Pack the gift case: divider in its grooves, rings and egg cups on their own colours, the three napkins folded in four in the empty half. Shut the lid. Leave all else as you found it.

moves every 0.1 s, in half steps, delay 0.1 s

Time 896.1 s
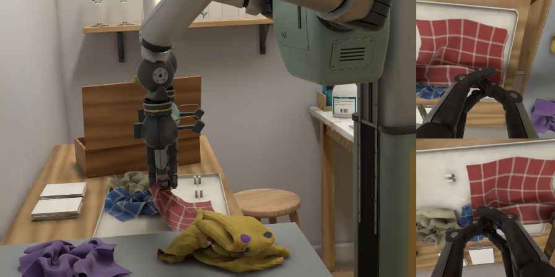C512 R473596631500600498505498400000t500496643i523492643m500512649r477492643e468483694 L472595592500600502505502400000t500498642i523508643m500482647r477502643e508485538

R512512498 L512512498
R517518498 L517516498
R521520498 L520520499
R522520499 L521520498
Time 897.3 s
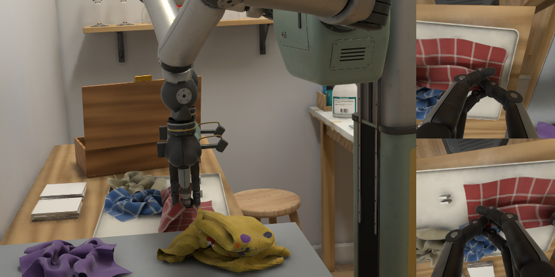C512 R485607630500600498505498400000t500496643i523492643m500512649r477492643e467492689 L484607591500600502505502400000t500498642i523508643m500482647r477502643e509492534

R522514502 L522514502
R522514502 L522514502e502524492
R522514502 L522514502e506530486
R523516501 L523514501
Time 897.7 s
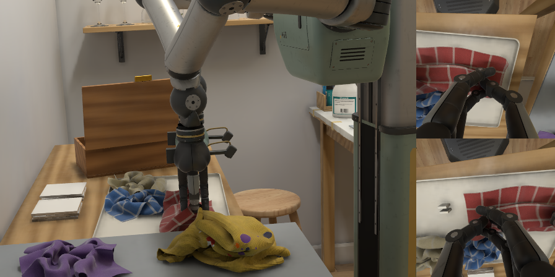C512 R489611631500600498505498400000t500496643i523492643m500512649r477492643e467495687 L488610592500600502505502400000t500498642i523508643m500482647r477502643e509496533

R521514500 L522514502
R517512502e502508487 L518512504
R515510503 L515508503
R513506502 L513506502
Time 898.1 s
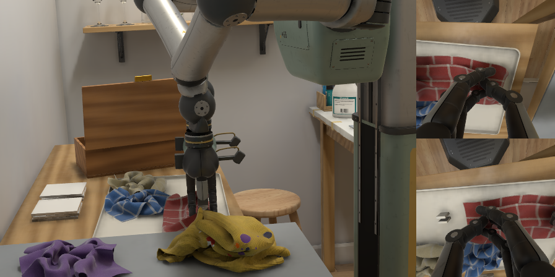C512 R493614631500600498505498400000t500496643i523492643m500512649r477492643e467498685 L492613592500600502505502400000t500498642i523508643m500482647r477502643e510500532

R508502502 L507502501
R504502503 L504500500
hold
hold
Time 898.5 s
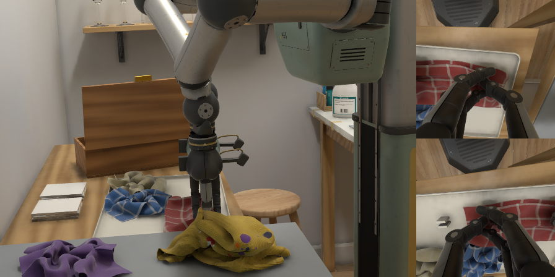C512 R495615631500600498505498400000t500496643i523492643m500512649r477492643e467499684 L494614592500600502505502400000t500498642i523508643m500482647r477502643e510501531

hold
R503500501 L501500502
R503502501 L504502503
R505506502 L505506502
R507508501 L505510502
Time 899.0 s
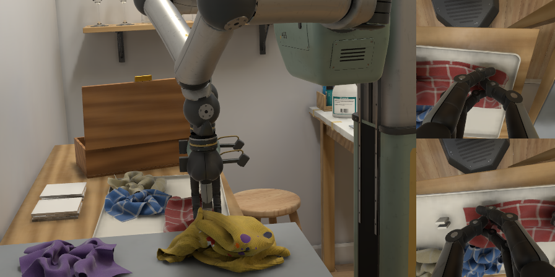C512 R495616631500600498505498400000t500496643i523492643m500512649r477492643e467499684 L494615592500600502505502400000t500498642i523508643m500482647r477502643e510501531

R507510501 L505510502
R505510502 L508510502
R505508502 L505508502
R503504501 L504504503
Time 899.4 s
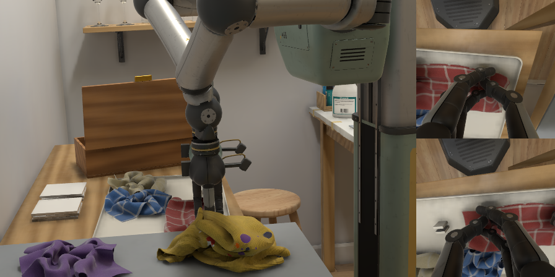C512 R496618631500600498505498400000t500496643i523492643m500512649r477492643e467501683 L496618592500600502505502400000t500498642i523508643m500482647r477502643e510503531

R503502501 L503500501
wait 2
R501498502
Rt500511494r500501500 Li500499500
Rt500502497i500508502m500492496r500509502 Lt500501499i500491502m500506498r500493502
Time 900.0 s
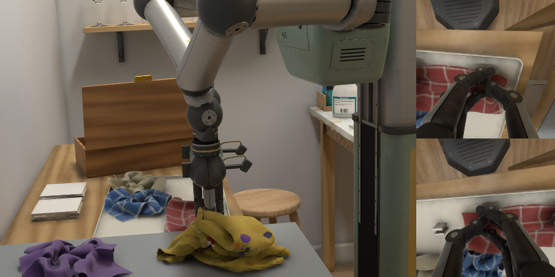C512 R497619631500600498505498400000t500496643i523492643m500512649r477492643e467502683 L496618592500600502505502400000t500498642i523508643m500482647r477502643e510503531

R502498504t500487501i500521504m500505498r500521504 L502498499t500518502i500480503m500497499r500481503
R501498506t500476502i500532504m500515498r500532504 Lt500529503i500468504m500491500r500472504
R501498506t500474502i500525502m500518498 L503498496t500529503i500475502m500489500r500477502
R501498506t500482501i500519501m500513500r500519501 L503498496i500481501r500484501
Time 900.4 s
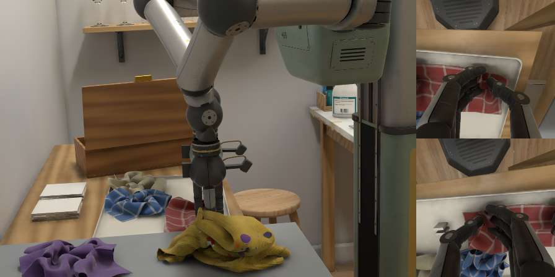C512 R497619631500600498505498400018t500483644i523514646m500519647r477514646e467502683 L496618591500600502505502400020t500515644i523486646m500478646r477483646e510503531

R502498508t500491500i500510500 L502498495t500510500i500490500
R502498508t500497500 Lm500499500
R502498508 L501498497r500499500
R500498509 L503498496
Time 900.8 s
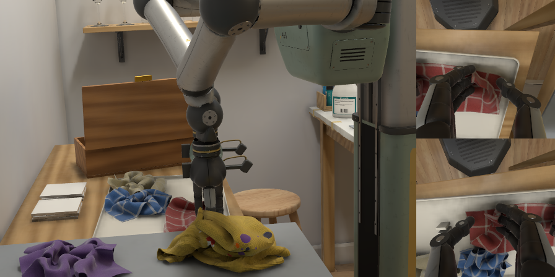C512 R497619633500600498505498400040t500470645i523527647m500528647r477527647e467501684 L496618590500600502505502400039t500529645i523473647m500472646r477472647e511503530

L502498495
R501498506 L502498495
R502498508
R502498508 L503498496
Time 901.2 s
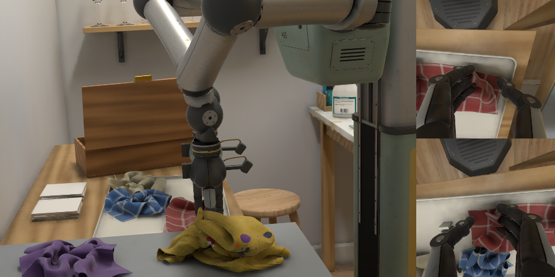C512 R496618634500600498505498400040t500470645i523528647m500528647r477528647e466501685 L496618589500600502505502400039t500529645i523472647m500472646r477472647e512503529

R501498506 L503498496
R500498504 L501498497
R500500504 L502498499
hold
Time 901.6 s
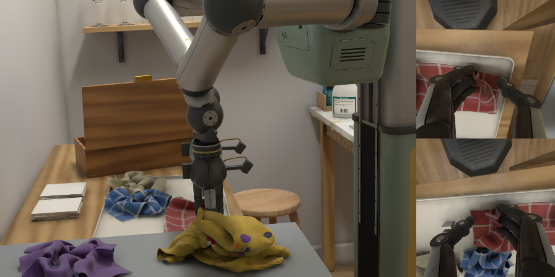C512 R496618635500600498505498400040t500470645i523528647m500528647r477528647e466501686 L496618588500600502505502400039t500529645i523472647m500472646r477472647e512503528

hold
R503498501 L501498502
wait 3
R502498504502500499500t500504500i500496500m500496500r500496500 Lt500497500i500504500m500503500r500504500
R500498504504500500500t500502500i500499500m500499500r500498500 L502498499497500499500t500495500i500505500m500505500r500505500
R501498506507500501500t500507498i500496499m500496499r500496499 L501498497493500499500t500499500i500501500m500500501r500501500
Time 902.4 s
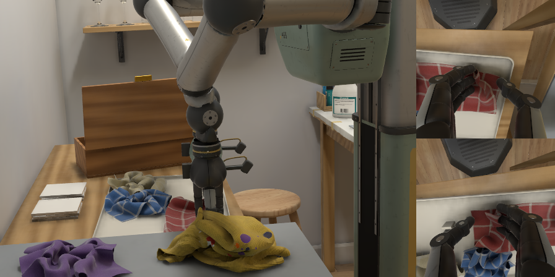C512 R497618635500600499505499400039t500471645i523528647m500528647r477527647e466501686 L496617588500600502505502400039t500529645i523472647m500472646r477473647e512503528

R502500508507500501500t500502500i500498500m500498500r500498500 L500498496491500500500t500494498i500503499m500503499r500503499
R500500509510502502500t500503500 L501498493488500499500t500488496i500507498m500506498r500507498
R500498513512502501500t500508498i500496499m500495499r500495499 L502498492487500500500t500499500i500501500m500502500r500501500
R503498514512500501500t500499500i500500501m500499500r500499500 L502498490488500499500t500500501i500501500m500501500r500501500e482492526
